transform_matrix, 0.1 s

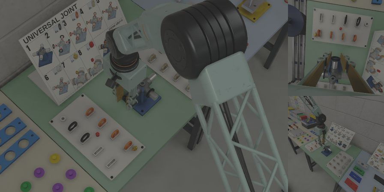R 810 -268 105, 1 0 -100, 100 0 1, 40. Base. Camera 293 255 1359, 33 -40 -86, -74 -68 3
matrix: 0.003 1.000 0.006 0.810 1.000 -0.003 -0.001 -0.268 -0.001 0.006 -1.000 0.105; gripper: 0.040
base: 0.000 0.000 0.000

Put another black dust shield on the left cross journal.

matrix: 0.003 1.000 0.005 0.810 1.000 -0.003 0.001 -0.269 0.001 0.005 -1.000 0.105; gripper: 0.031
